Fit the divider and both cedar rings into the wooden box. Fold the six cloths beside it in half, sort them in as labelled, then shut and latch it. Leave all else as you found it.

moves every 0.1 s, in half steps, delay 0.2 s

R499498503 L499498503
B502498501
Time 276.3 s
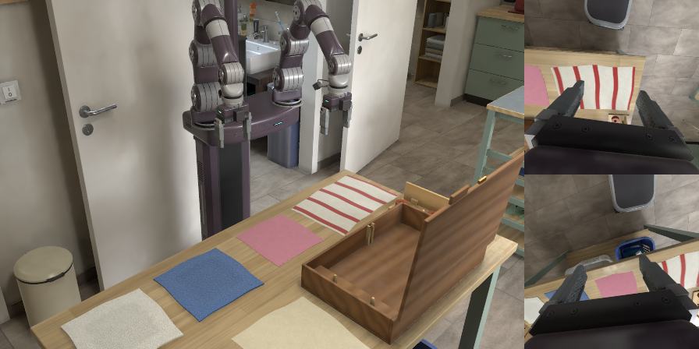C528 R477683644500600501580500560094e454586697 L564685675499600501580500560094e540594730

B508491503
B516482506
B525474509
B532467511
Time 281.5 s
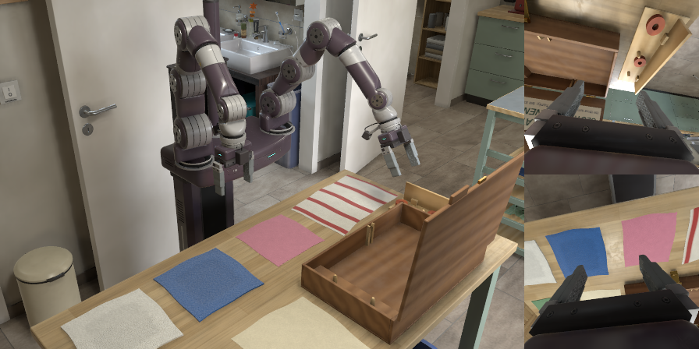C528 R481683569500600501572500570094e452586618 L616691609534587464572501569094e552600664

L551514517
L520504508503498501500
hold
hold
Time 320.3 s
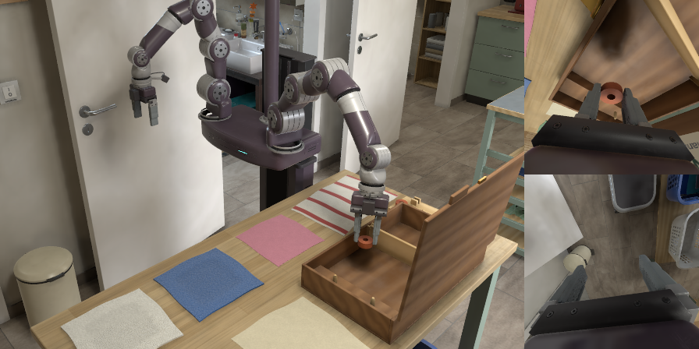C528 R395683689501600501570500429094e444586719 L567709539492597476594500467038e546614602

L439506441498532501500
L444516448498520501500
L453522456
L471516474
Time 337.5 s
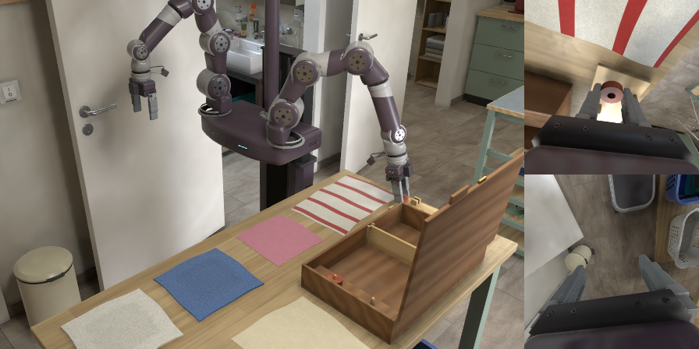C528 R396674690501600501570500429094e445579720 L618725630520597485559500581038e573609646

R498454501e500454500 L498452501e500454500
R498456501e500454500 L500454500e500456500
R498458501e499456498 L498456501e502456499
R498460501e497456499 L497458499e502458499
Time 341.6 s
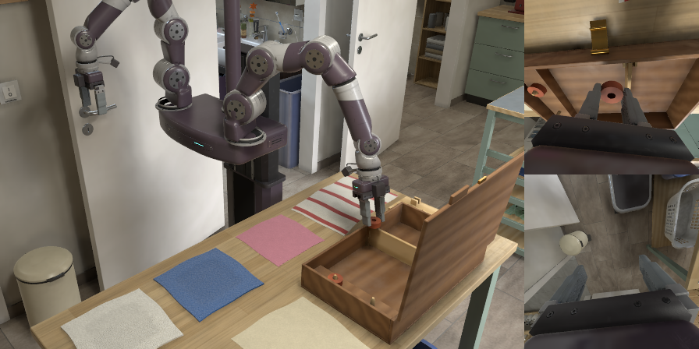C528 R363658653501600500570500428094e412561682 L579709561511597477591500541038e539596592

L485498427498536501500
L485498427498538501500
L484498429497538499500
L484496429497536499500
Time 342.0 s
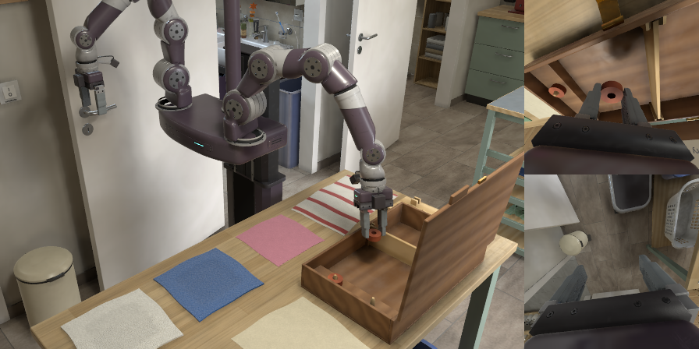C528 R363658652501600501570500428094e412561682 L576709545504597475599500515038e538599584

L484496429498536501500
L483498428500536500500
L483498428499536498500
L484498429497536499500
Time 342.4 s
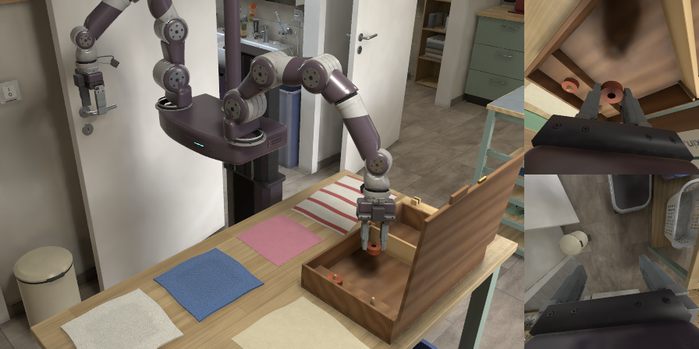C528 R363658653501600500570500428094e412561682 L573709530497597475599500488038e538604577

L485498431498536501500
L485498431500536500500
L487500430500536500500
L487506430497532499500
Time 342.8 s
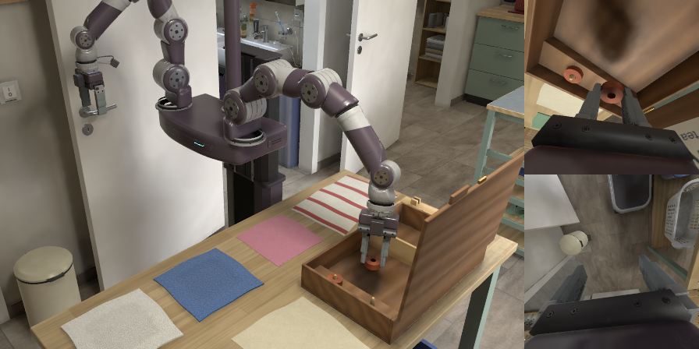C528 R363658652501600500570500428094e412561682 L570709515490597477593501462038e537612568

L490514431497520499500
L493518438
L496512462
hold
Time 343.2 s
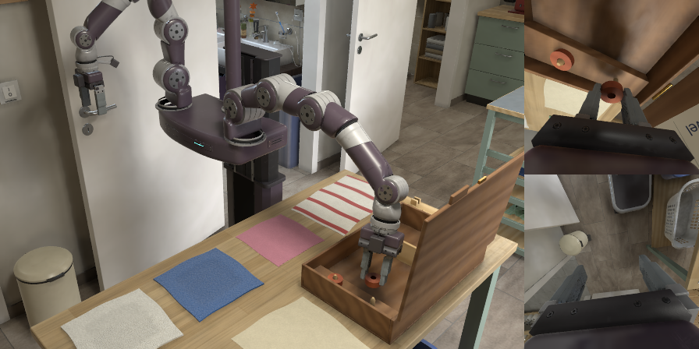C528 R363658652501600501570500428094e412561682 L568712500486597479585501448038e537625560

hold
hold
hold
hold
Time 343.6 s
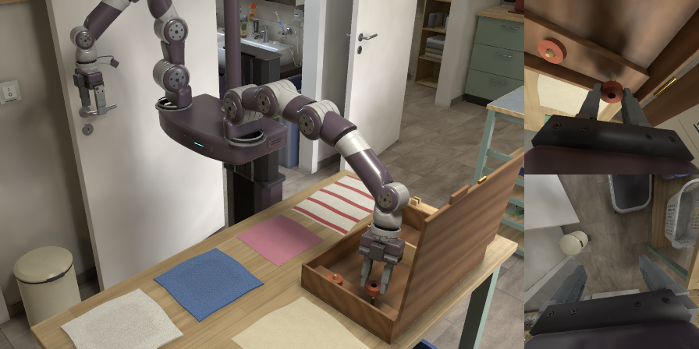C528 R363658653501600501570500428094e412561682 L568713499487597478586500448038e536627560

L501498502
L501498502
hold
hold
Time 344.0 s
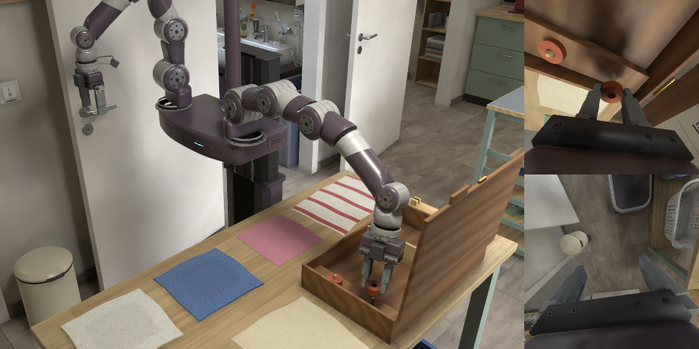C528 R363658652501600501570500428094e412561682 L568713499487597478586500449038e537627560

L499498503500500500508
L498502501
L498506501
L497510499
L497510499
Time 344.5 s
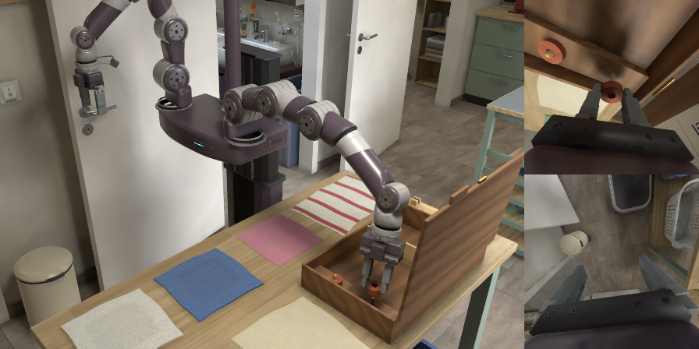C528 R363658652501600501570500428094e412561682 L568713498487597478586500449038e537628560

L497510499
L497510499
L498510501
L498508501
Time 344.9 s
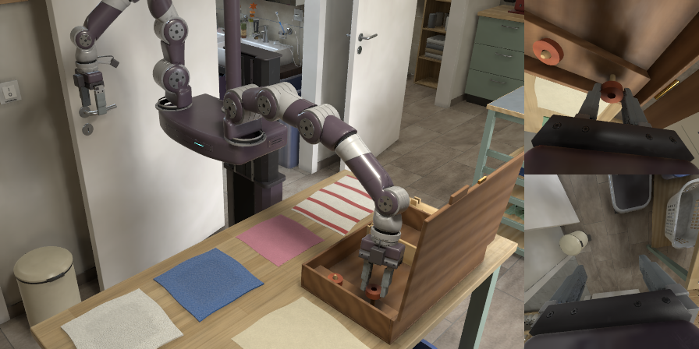C528 R363658652501600501570500428094e412561682 L568716498487597478586500449038e537630559

L498506501
L498506501
L499508503
L499508503
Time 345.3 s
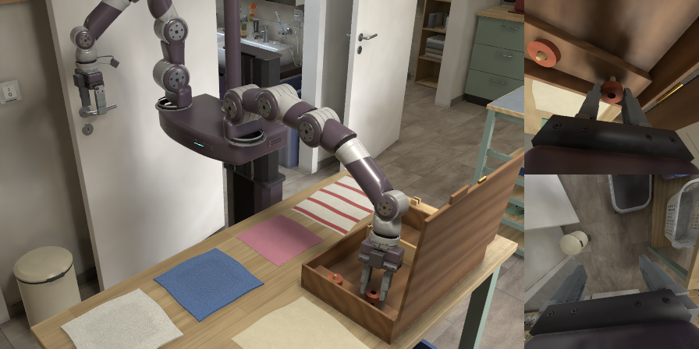C528 R363658652501600501570500428094e412561682 L568718498487597478586500449038e537632559

L499506503
L498506501
L498508501
L498510501
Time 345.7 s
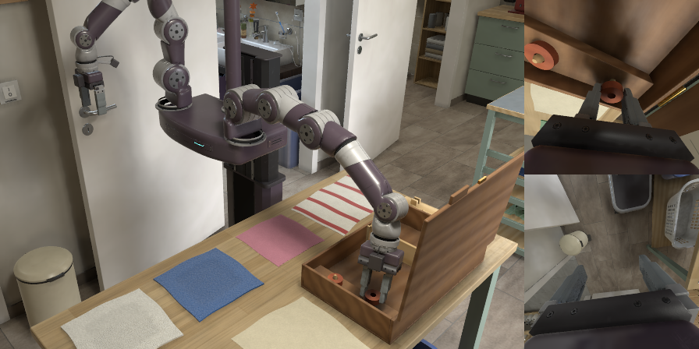C528 R363658653501600501570500428094e412561682 L568720498487597478586500449038e537634559

L498508501
L498508501
L498508501
L498508501
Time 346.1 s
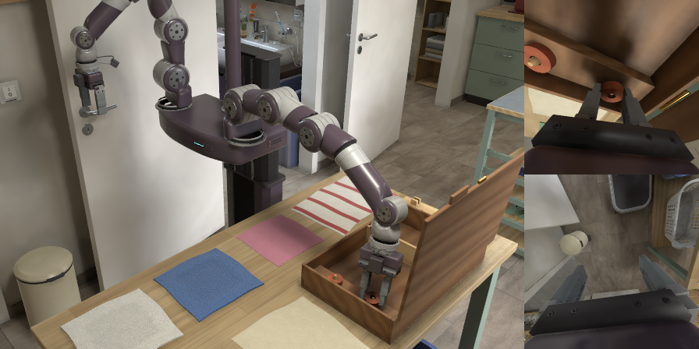C528 R363658652501600501570500428094e412561682 L568722498487597478586500449038e537636559

L498508501
L498508501
L497508499
L497508499500500500508
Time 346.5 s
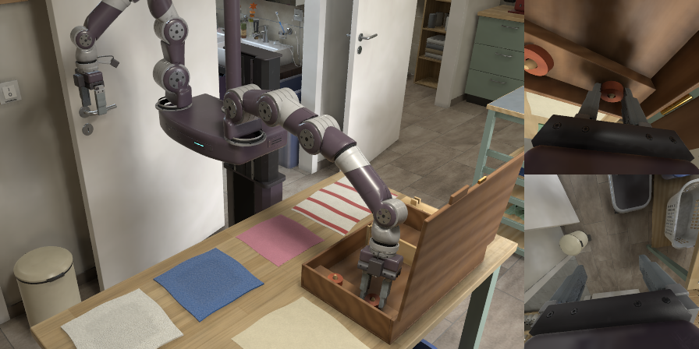C528 R363658653501600501570500428094e412561682 L568724498487597478586500449038e537637559

L498508501
hold
L498498501
L498496501
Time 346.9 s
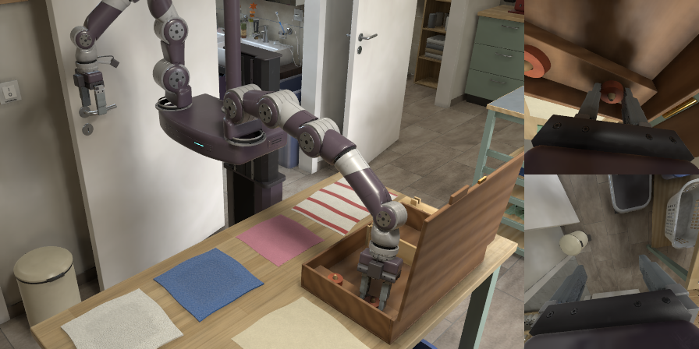C528 R363658653501600501570500428094e412561682 L568726498487597478586500449038e537639559

hold
hold
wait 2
L499496503500500500512
hold
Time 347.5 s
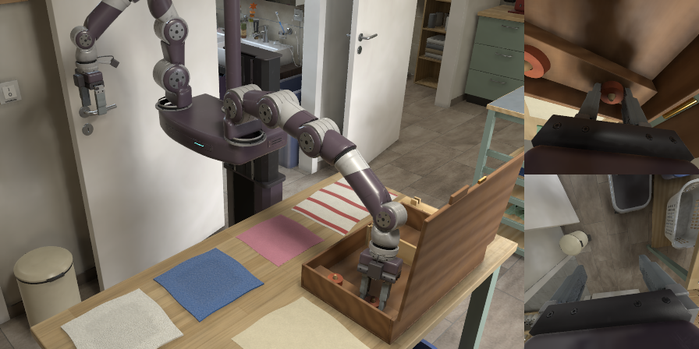C528 R363658652501600501570500428094e412561682 L568725498487597478586500449038e537639558

L497498504
hold
L499492503500500500504
L498464505
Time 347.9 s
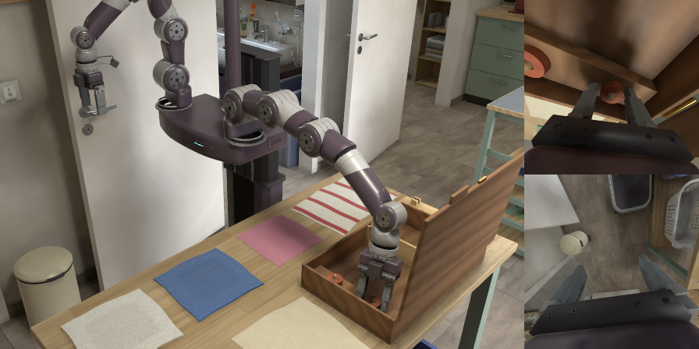C528 R363658652501600501570500428094e412561682 L568725498487597478586500449050e537638559

L496432511
L495414521
L495418530
L496448522
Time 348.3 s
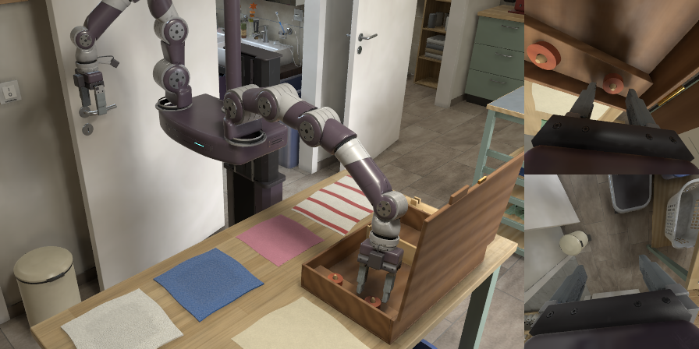C528 R363658652501600501570500428094e412561682 L568714500487597478586500449054e536626560

L498480510500500500503
hold
hold
hold
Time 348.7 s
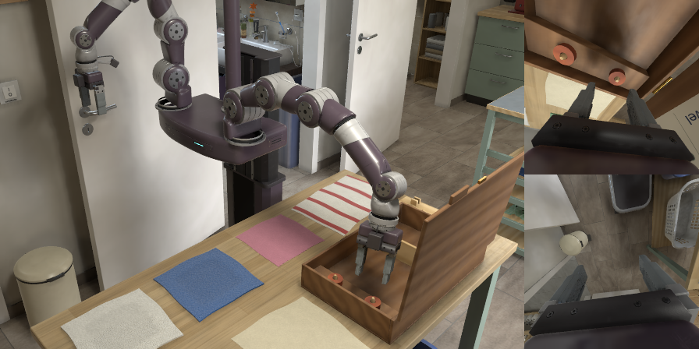C528 R363658652501600501570500428094e412561682 L567708502487597478586500449057e536620562

hold
L497496504
hold
B497500500
